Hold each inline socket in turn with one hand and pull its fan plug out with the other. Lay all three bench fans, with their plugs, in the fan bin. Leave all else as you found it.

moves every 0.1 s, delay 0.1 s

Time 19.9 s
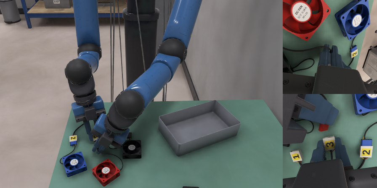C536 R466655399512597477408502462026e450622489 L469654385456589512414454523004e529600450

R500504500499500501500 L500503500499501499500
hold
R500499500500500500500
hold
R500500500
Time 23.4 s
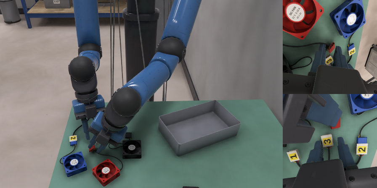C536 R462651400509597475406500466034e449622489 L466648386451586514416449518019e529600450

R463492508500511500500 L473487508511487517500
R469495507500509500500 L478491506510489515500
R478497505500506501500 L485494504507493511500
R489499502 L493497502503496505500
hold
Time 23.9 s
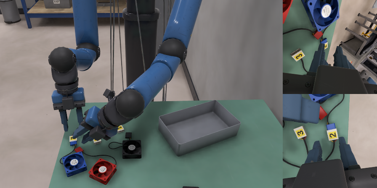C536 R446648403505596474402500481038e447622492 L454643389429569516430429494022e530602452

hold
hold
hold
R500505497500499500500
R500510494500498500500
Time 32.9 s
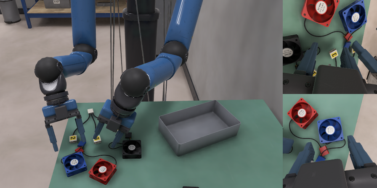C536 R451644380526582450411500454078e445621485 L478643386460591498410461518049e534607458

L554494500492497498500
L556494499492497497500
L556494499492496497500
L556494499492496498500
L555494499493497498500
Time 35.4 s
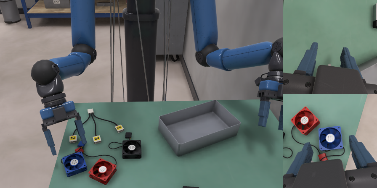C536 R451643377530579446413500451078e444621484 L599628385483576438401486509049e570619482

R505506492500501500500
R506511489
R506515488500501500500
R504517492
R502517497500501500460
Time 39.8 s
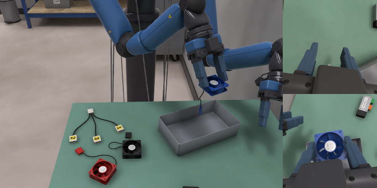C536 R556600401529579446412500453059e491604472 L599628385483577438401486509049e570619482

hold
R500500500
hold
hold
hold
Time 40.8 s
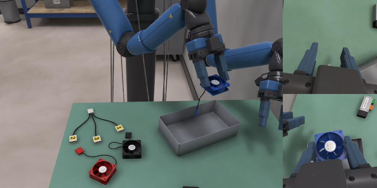C536 R556600401529579446412500453059e491604472 L599628385483577438401486509049e570619482

hold
R498505504500500500508
R497513509
R497525510
R497536508
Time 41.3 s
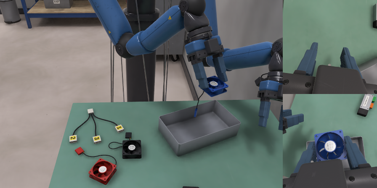C536 R555604403529579446412500453059e488608475 L599628385483577438401486509049e570619482

R498546504
R499551500
R500553496
R501552494
R501549495
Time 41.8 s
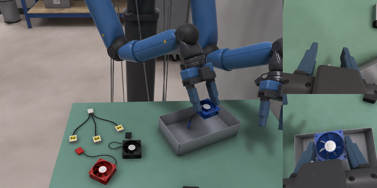C536 R555631404529579446412500453060e479614482 L599628385483577438401486509049e570619482

R501544498500500500500
R500535500
R500526500500500500511
R499516500
R499509500
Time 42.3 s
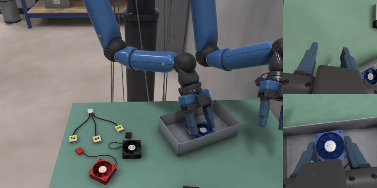C536 R555651403529579446412500453060e476616484 L599628385483577438401486509049e570619482

hold
R500501500
hold
hold
hold
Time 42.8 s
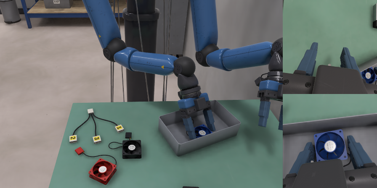C536 R555653403529579446412500453071e476616484 L599628385483577438401486509049e570619482

hold
hold
hold
hold
hold
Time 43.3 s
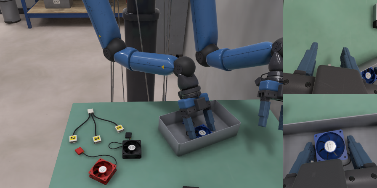C536 R555653403529579446412500453071e476616484 L599628385483577438401486509049e570619482

hold
hold
hold
hold
hold
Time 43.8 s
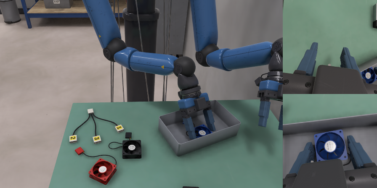C536 R555653403529579446412500453071e476616484 L599628385483577438401486509049e570619482

hold
R500498500
R500493500
R500485500
R499474500
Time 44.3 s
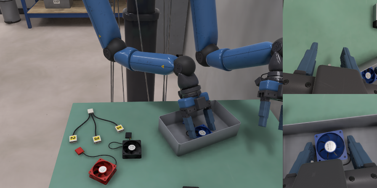C536 R555652403529579446412500453071e476616484 L599628385483577438401486509049e570619482

R498465499500499500507
R490469496500498500500
R479478492500496500500
R465490486500493500500
R456499482500491500500
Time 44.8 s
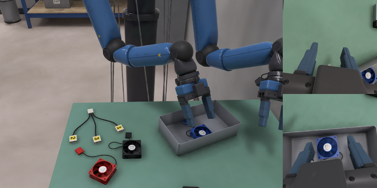C536 R551637401531579447414500450071e475615482 L599628385483576438402485509049e570619482

R452504481500490500500
R452505481500490500500
R452505481500490500500
R452504481500490500500
R451504481500490500500
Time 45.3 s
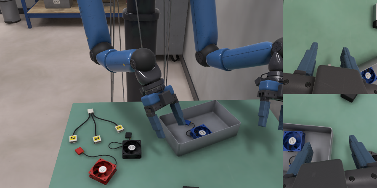C536 R525638390541579454425500434078e462619482 L599628385483576438401486509049e570619482

R451504480500490500500
R451505481500490501500
R451504481500490501500
R452504481500491500500
R452504481500491500500
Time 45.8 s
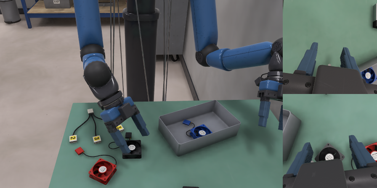C536 R495641378550579464441500419078e452617474 L599628385483576438401486509049e570619482

R453504482500490501500
R456504483500491500500
R466503487500493500500
R478502492500496501500
R490500496
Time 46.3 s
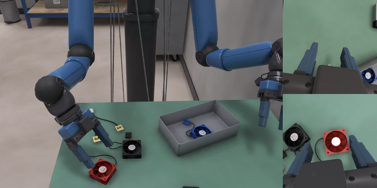C536 R474643370555579472454500411078e445613465 L599628385483577438401486509049e570619482

hold
R500499500500500500500
hold
R500501500
R504503498
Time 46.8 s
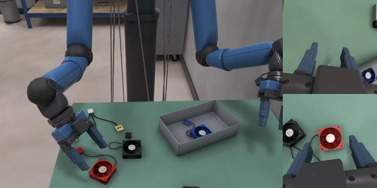C536 R471643369555579473455500411078e444612463 L599628385483577438401486509049e570619482

R509506496
R513511495
R513516495
R508517496
R503517498499500500460
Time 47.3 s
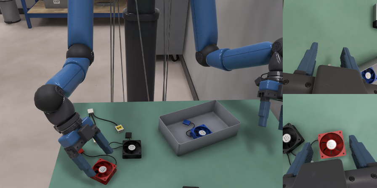C536 R476649366555579473455500411078e446612462 L599628385483577438401486509049e570619482

R501513500499500500460
R500509501500500500460
R500504500500500500460
R500502500500500500490
R500502500500500500490
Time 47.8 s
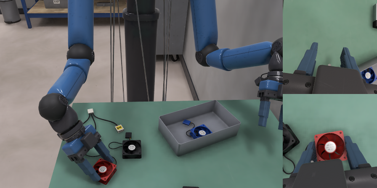C536 R477654366555579472455500411060e446612462 L599628385483576438401486509049e570619482

R500502500500500500490
hold
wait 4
R500498500
R499493501
R498484501
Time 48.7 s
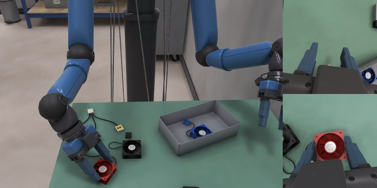C536 R477653366555579472455500411059e446612462 L599628385483577438401486509049e570619482

R497476502500499500500
R494468504500498500500
R492462506501496500500
R495460510500494500500
R501459513500493500500
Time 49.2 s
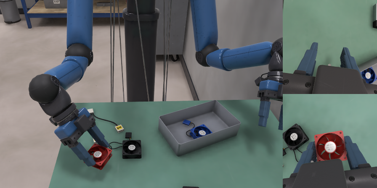C536 R474635369556579475460499408059e445611460 L599628385483577438401486509049e570619482

R513462516500493500500
R527466518499492499500
R540472520499491499500
R549475520499491499500
R551477519498492499500
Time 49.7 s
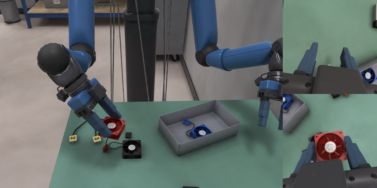C536 R490617379560578482474498403059e450610459 L599628385483577438401486509049e570619482

R549478519498493499500
R550478519499492498500
R552478520499492498500
R553480521499492499500
R554482521499492500500
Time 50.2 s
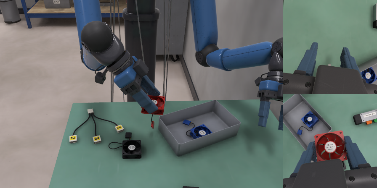C536 R516607389563577488487496401059e460609458 L599628385483577438401486509049e570619482

R555486521500492500500
R555490522501492500500
R556494523501492501500
R555496522501492501500
R553497521502492501500
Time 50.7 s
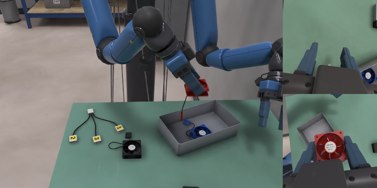C536 R550601402563578500504497400059e478602457 L599628385483577438401486509049e570619482

R549497520502493501500
R542498517501494501500
R535498514501495500500
R525498510501497500500
R514499506500498500500
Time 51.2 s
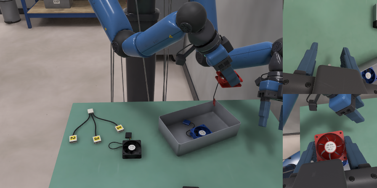C536 R572600411561579509515500401059e491595457 L599628385483577438401486509049e570619482

R506499503500499500500
hold
hold
hold
hold
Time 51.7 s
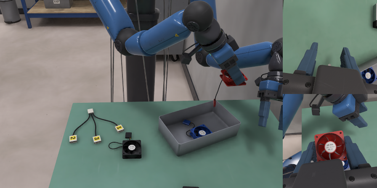C536 R573600412561579510516500401059e492595457 L599628385483577438401486509049e570619482

hold
hold
hold
hold
hold
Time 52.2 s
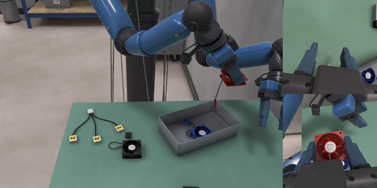C536 R573600412561579510516500401059e492595457 L599628385483577438401486509049e570619482

hold
hold
R496504504500500500508
R491512507
R489525508
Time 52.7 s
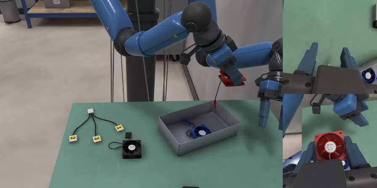C536 R571603413560579509516500401059e490597459 L599628385483577438401485509049e570619482

R490537508
R495547505
R500552501
R505552499
R507549499
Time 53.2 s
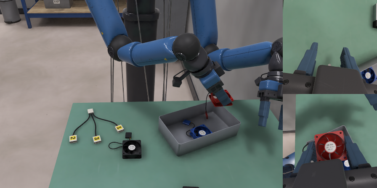C536 R570628415560579510516500401060e483606466 L599628385483577438401486509049e570619482

R506546499
R504544500
R501537500
R500528500500500501511
R500518500
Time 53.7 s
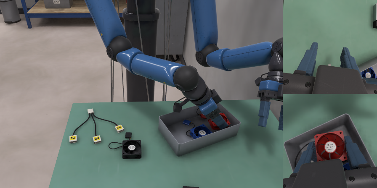C536 R572650415560579510516501401060e483607468 L599628385483577438401486509049e570619482

R500509500
R500504500
hold
hold
hold
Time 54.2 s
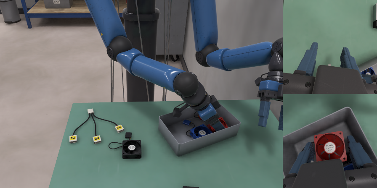C536 R572653415560580510516500401071e483607468 L599628385483577438401486509049e570619482

hold
hold
R500492500
R499483500
R498470500
R495463499500500500507
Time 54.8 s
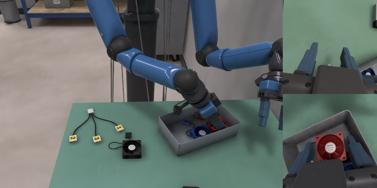C536 R571648415560580510516500401071e483607468 L599628385483577438401486509049e570619482

R485469495500501500500
R473481491
R460494487500501499500
R452502484500502499500
R447505483500502500500
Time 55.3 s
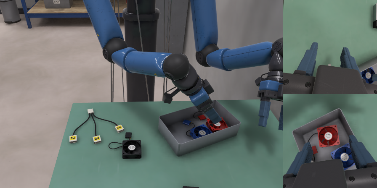C536 R557637410560579508514500401078e474610468 L599628385483576438402485509049e570619482

R446505482500502500500
R448505483500502500500
R449505483500502500500
R450505483500502500500
R450505484500502500500
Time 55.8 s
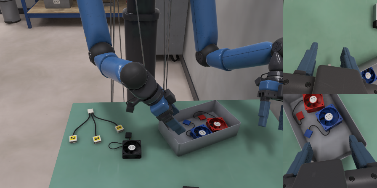C536 R528639400561579506510500400078e462614468 L599628385483576438401485509049e570619482

R450505483500502501500
R450505483500502501500
R449505483500502500500
R451504484500502500500
R463503488
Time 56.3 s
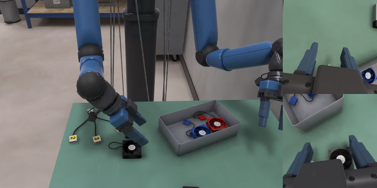C536 R500642391562579503506500400078e452614466 L599628385483576438401485509049e570619482

R477502492500501500500
R489502497
hold
hold
R501499500
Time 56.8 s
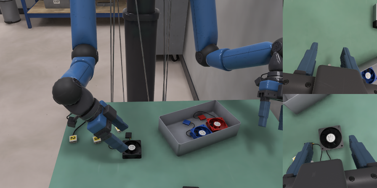C536 R491643388562579503505500400078e450613464 L599628385483577438401486509049e570619482

hold
hold
R505503500
R510506500
R513511501
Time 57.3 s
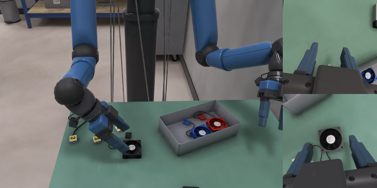C536 R493644388562579503504500400078e451613464 L599628385483577438401486509049e570619482

R514516501
R509518500
R503517500500500500460
R500513501500500500460
R500508501500501500460
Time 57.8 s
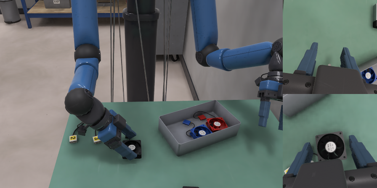C536 R497653388562579503505500400078e452613465 L599628385483577438401486509049e570619482

R500504500
hold
R500499500500500500460
R500499500500500500490
R500499500500500500490
R500499500500500500490
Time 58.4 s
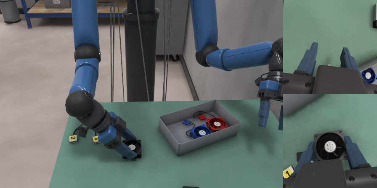C536 R497654388562579503504500400060e452614466 L599628385483577438401486509049e570619482

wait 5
R500496500
R500490501
R500480502499499500500
R501471503498498499500
R504461505497497498500
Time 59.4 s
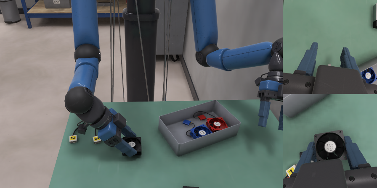C536 R497648388562579502505499400060e452614466 L599628385483577438401486509049e570619482

R507454507495496498500
R513451509494495497500
R520450511493494495500
R530449510492493494500
R538450509491492495500
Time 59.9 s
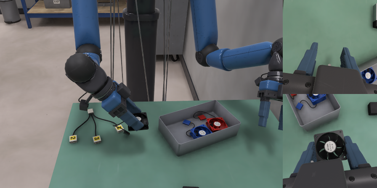C536 R505622393566575499513487402060e455613464 L599628385483577438401486509049e570619482

R543456508493492496500
R545463508496493497500
R547471509499494499500
R548480511502494501500
R545488511505494503500
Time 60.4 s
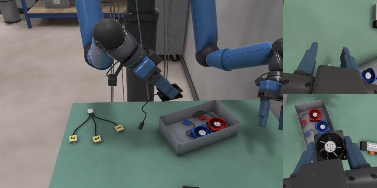C536 R527602397570572501524478405060e464607458 L599628385483577438401486509049e570619482

R539494509506495504500
R527497506504497503500
R516498504502499502500
R506499502 L499499500
R501499501
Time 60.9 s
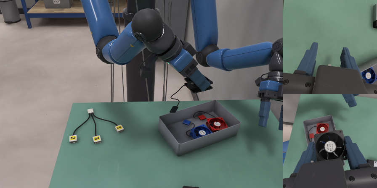C536 R546599402565575512532487406060e476600453 L599628385483577438401486509049e570619482

hold
hold
R500500500
hold
hold
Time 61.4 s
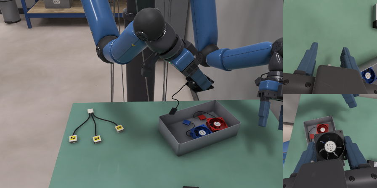C536 R545599402565575512532487406060e476600453 L599628385483577438401486509049e570619482

hold
hold
hold
hold
hold
